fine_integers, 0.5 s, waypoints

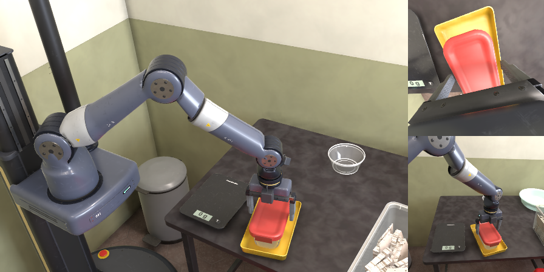R 559 277 76, 0 0 -100, 97 25 0, 110. Camera 1042 -586 1069, -51 64 -58, 82 56 -11
55880,27685,7633,19294,24790,-1,11000

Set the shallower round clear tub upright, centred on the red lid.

56665,35823,12206,16754,25421,3180,9578
